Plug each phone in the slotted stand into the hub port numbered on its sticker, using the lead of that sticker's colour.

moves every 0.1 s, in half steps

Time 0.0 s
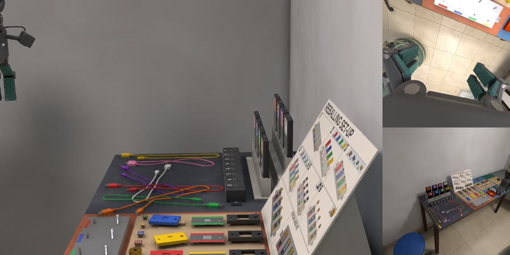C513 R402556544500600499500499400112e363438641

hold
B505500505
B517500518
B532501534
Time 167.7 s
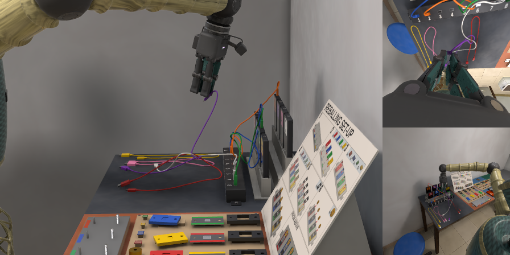C513 R505568654477597510459500409010e437503558

R566448505488480470500e509464535
R566456505489480468500e506468529
R566464503489482468500e503472526
R564472503491480467500e504480520
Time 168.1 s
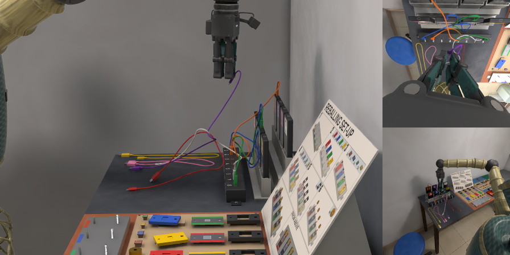C513 R520558654499600500472500404010e438495565

R566484503491480467500e503488514
R566498501493480467500e504496507
R565510499496480468500e504506501
R565524499496480468500e505514497
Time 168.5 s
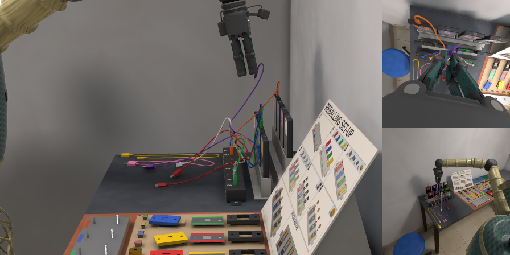C513 R534558654522597497487500401010e439494567

R565538499497480466500
R561550500500484469500
R551554498499490474500
R532548497500496482500
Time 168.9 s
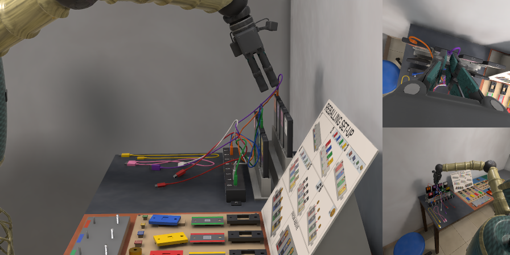C513 R546568654541591498496499400010e441498567

R516536501500498490500e505520493
R504522501
R500512500
hold
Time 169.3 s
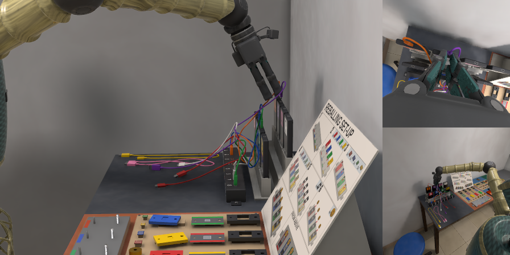C513 R548572654544590498497500400010e442500566

hold
hold
hold
hold
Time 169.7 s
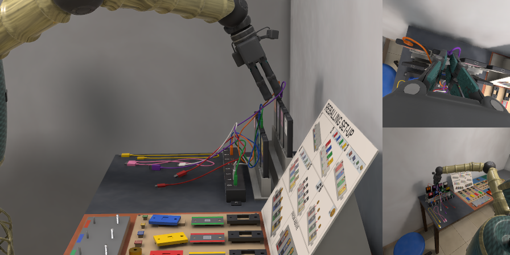C513 R548572654544590498497500400010e442501566

R499502506
R498504509
R499506506
R498506502
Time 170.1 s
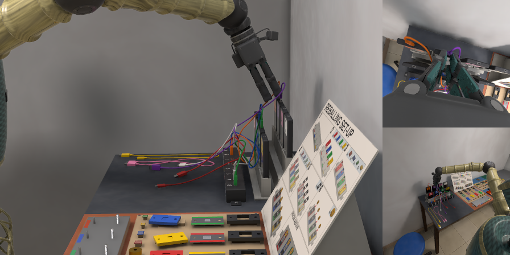C513 R547573655544590498497500400010e443501567

R500510500
R500512500
R498516500
R498524500
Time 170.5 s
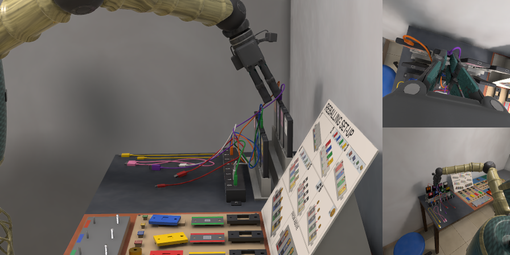C513 R547574655546589498497500400010e443501567

R500530500
R502536502
R502528502
R500526502501498506500
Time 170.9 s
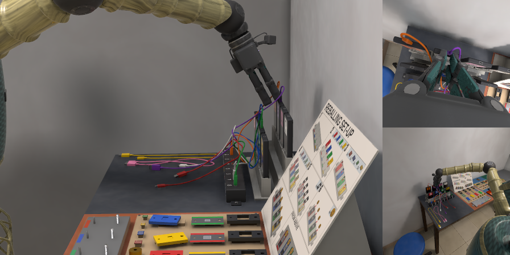C513 R547576655547588498496500400010e443501567

R502514502
R502504502
R502502502e504506501
R500502502
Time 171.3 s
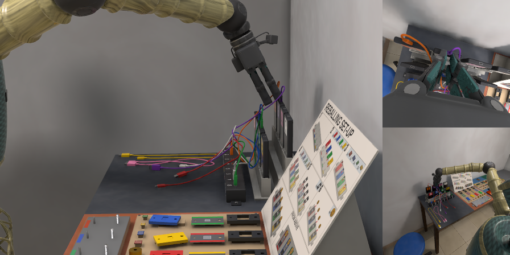C513 R547576655545589498497500400010e443501567

hold
hold
R500502502500500502511
hold
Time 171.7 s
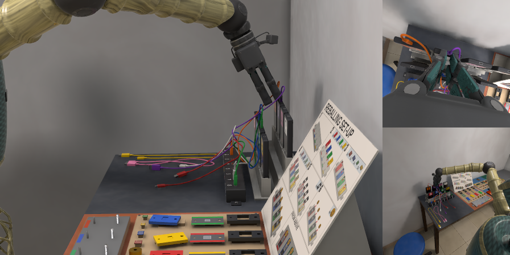C513 R547576655544590499497500400015e443502567

hold
hold
hold
hold
hold
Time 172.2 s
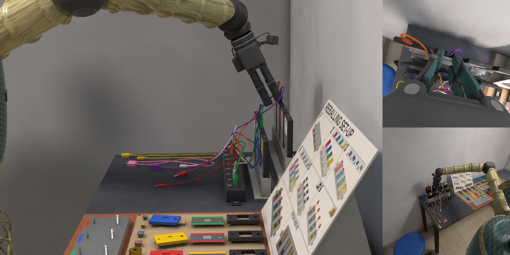C513 R548576655544590499497500400021e443502567

R492490502
R482476502499500504500
R461460500501502514500
R439454500500502520500e483484487
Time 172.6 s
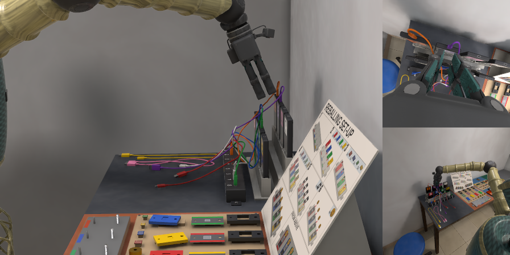C513 R542570655538593499496500400021e441499566

R420464498501504524500e479488480
R405482497501504524500e476492474
R403510493501506522500e477502470
R407534493500506520540e479510468
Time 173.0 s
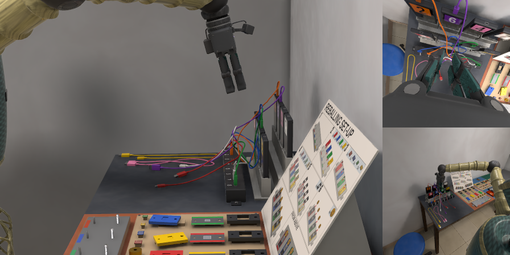C513 R522568654523597499493500400022e436498560

R412554491500506520540e486518470
R421562492502506520540e490524473
R435560493501504516531e494524479
R448554494501502514500e497522484
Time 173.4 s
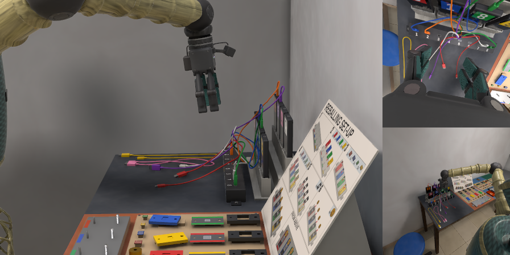C513 R506581652511599499490500401081e433502554

R463540497500502510500e500516492
R477524499499502506500
R488512500
R494506501500500502500
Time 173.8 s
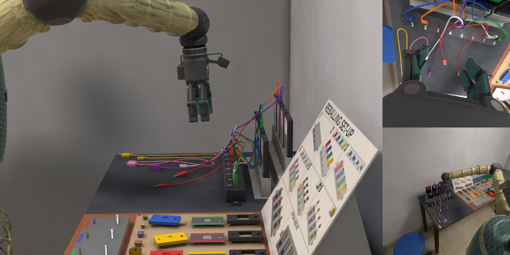C513 R502586651507600499488500401081e433504553

hold
hold
hold
R496504501501498504500
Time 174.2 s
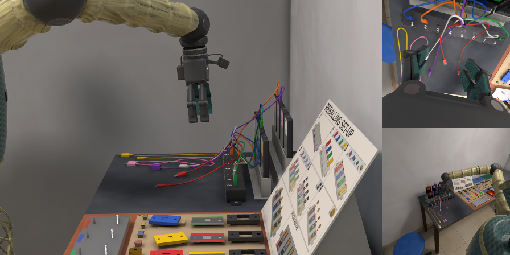C513 R502586651506600499489500401081e433505553

R492510500502494508500
R487518498501488514500
R481526496501482522500
R477532497499480527500
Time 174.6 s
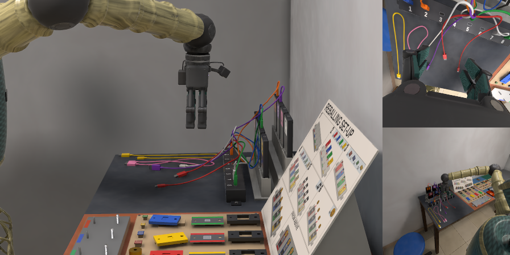C513 R498591651493600500499500400081e435507553

R477534497499478527461
R477534497499478527500e524522518
R477534499497478527500e527522521
R479536498495478527500e530518528
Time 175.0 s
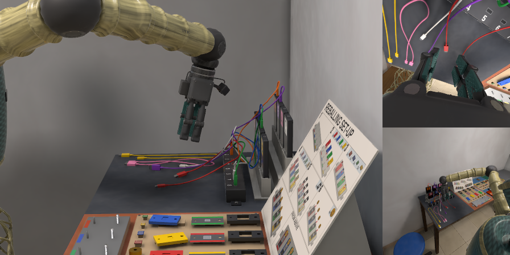C513 R493599650473596496516500401041e440511557

R477536499493478528500e532514534
R478536501493478528500e535516540
R478536501493478526500e532516538
R482534500492480522500e530514537
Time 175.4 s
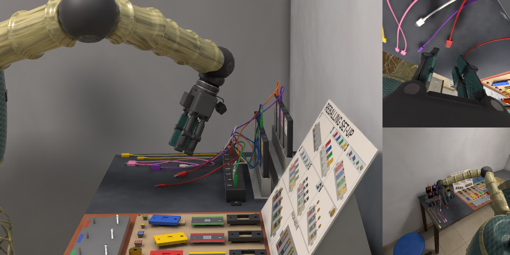C513 R489607650456589486532501405042e447514565

R484528501491484518500e528514535
R490520502494490511500
R494516501497492507500
R496508499499496504500
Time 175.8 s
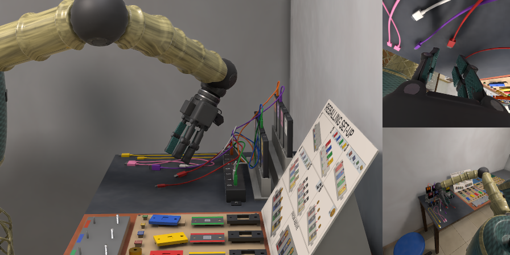C513 R487611650450584479539500408042e451517570

hold
R498500502
hold
hold
hold
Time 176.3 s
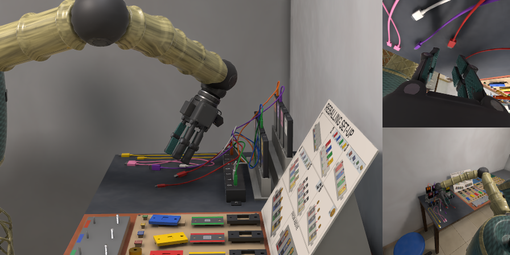C513 R486612650450584479539500408042e451517570

R498508498498502500484
R496518499
R496530499500502500500
R498536498500504500500
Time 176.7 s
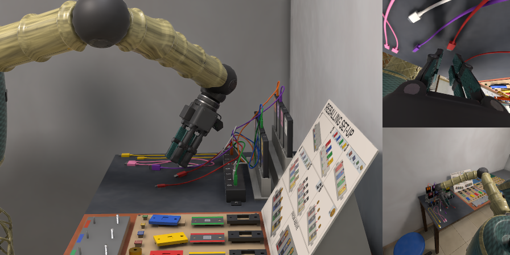C513 R486615650449584479538500408026e452518571

R498528498
R500518500
R500508502
hold
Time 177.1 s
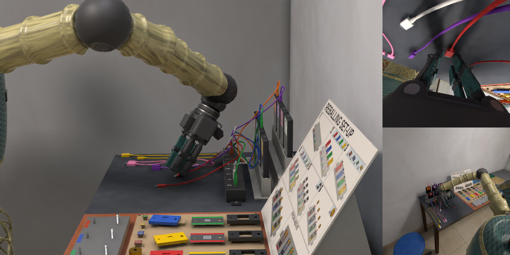C513 R486620649449583480537500407026e453520572

R498500500
hold
hold
hold
R500500502500500500475
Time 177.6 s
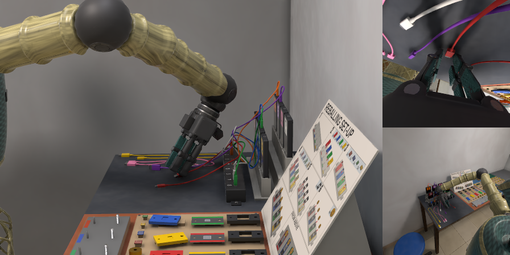C513 R486620649449584480537500407026e453520571

Re499508494
hold
hold
hold
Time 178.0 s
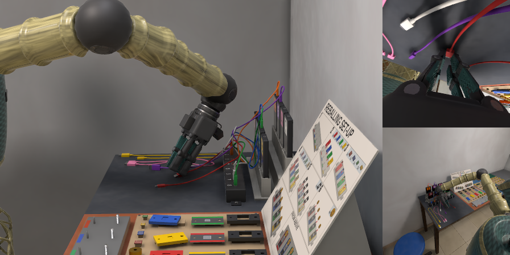C513 R486620649449584480537500407015e453521571

hold
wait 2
R500492498500496500500
R499488496500490502500
R497486495498480502500
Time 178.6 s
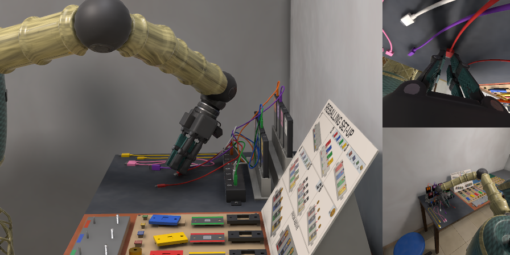C513 R486619649449583477542501409015e453520571

R496490491497472505500
R498492488497466505500
R498496488497464505500e507496515
R498496488495464505500e507496515
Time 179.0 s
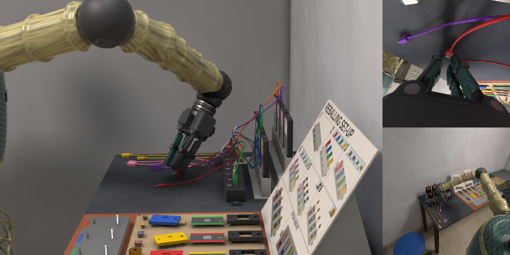C513 R485618646454581463563501423015e454518574

R498498490495464503500e508494517
R498500490495464503500
R496500489495464503500
R496502489495464503500e505476524
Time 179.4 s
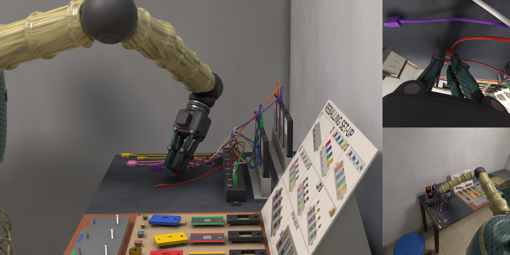C513 R485618643464578449582500443015e455516578

R496504491495464503500e504464532
R496504493496468503500e504472528
R497502495496474503500e501484514
R499504494498482500500
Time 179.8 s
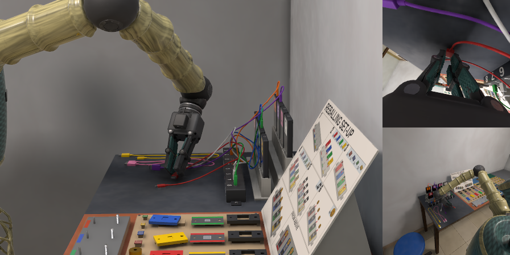C513 R484619641475576440593501462015e456511583

R499504496498488500500
hold
R498502500500498500500
hold
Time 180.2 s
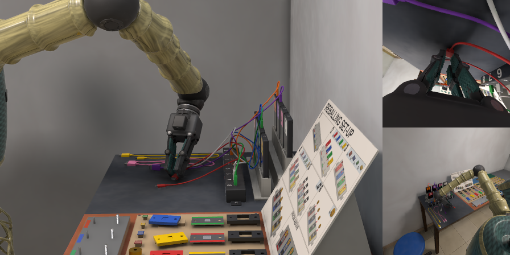C513 R484619641477576438594501466015e456510583

hold
hold
R500498502500500500513
hold
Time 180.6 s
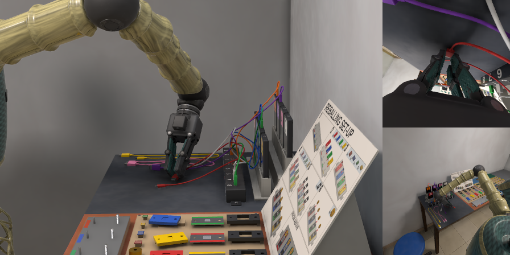C513 R484619641477576439594501466021e456511583

hold
hold
R498498500498500500500
R499488504496500501500
